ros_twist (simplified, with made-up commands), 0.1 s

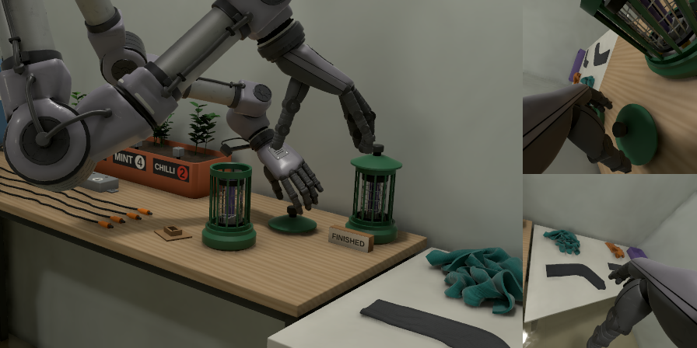R 452 -217 1140, 0 0 -100, 100 0 0, 96, tips 15 -12 123, 26 105 124, 5 106 125, -16 106 122, -40 102 103. L 527 415 865, 39 15 -91, -37 93 0, 89, tips 15 6 124, 25 -95 125, 5 -100 125, -16 -100 122, -39 -98 105. Base. Camera 239 -1232 1362, 13 96 -25, 99 -12 4

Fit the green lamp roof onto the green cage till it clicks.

right_twist: {linear: {x: 0.000, y: 0.000, z: 0.000}, angular: {x: 0.00, y: 0.00, z: 0.00}}
right_gripper: {position: 0.096}
right_thumb: {thumb_x: 0.000, thumb_y: 0.000, thumb_z: 0.000}
right_index: {index_x: 0.000, index_y: 0.000, index_z: 0.000}
right_middle: {middle_x: 0.000, middle_y: 0.000, middle_z: 0.000}
right_ring: {ring_x: 0.000, ring_y: 0.000, ring_z: 0.000}
right_little: {little_x: 0.000, little_y: 0.000, little_z: 0.000}
left_twist: {linear: {x: 0.007, y: -0.003, z: -0.050}, angular: {x: 0.00, y: 0.00, z: 0.00}}
left_gripper: {position: 0.071}
left_thumb: {thumb_x: 0.001, thumb_y: -0.034, thumb_z: -0.005}
left_index: {index_x: -0.003, index_y: 0.035, index_z: 0.001}
left_middle: {middle_x: 0.000, middle_y: 0.042, middle_z: -0.003}
left_ring: {ring_x: 0.003, ring_y: 0.032, ring_z: -0.001}
left_little: {little_x: 0.005, little_y: 0.023, little_z: 0.013}
cmd_vel: {linear: {x: 0.000, y: 0.000}, angular: {z: 0.00}}
